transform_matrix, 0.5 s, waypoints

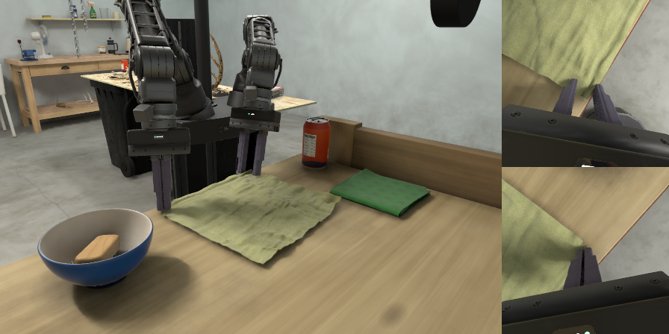R 535 -568 17, 19 -15 -97, -60 -80 1, 2. L 526 -324 17, 11 -29 -95, -95 -32 -2, 29. Camera 1108 -916 339, -65 67 -36, 72 70 0
right matrix: 0.778 -0.599 0.190 0.535 -0.580 -0.801 -0.150 -0.568 0.242 0.006 -0.970 0.017; gripper: 0.002
left matrix: 0.297 -0.948 0.112 0.526 -0.904 -0.317 -0.286 -0.324 0.307 -0.016 -0.952 0.017; gripper: 0.029

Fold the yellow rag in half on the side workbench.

right matrix: 0.777 -0.599 0.191 0.535 -0.580 -0.800 -0.150 -0.569 0.242 0.006 -0.970 0.017; gripper: 0.000
left matrix: 0.298 -0.948 0.112 0.526 -0.904 -0.318 -0.287 -0.324 0.308 -0.016 -0.951 0.011
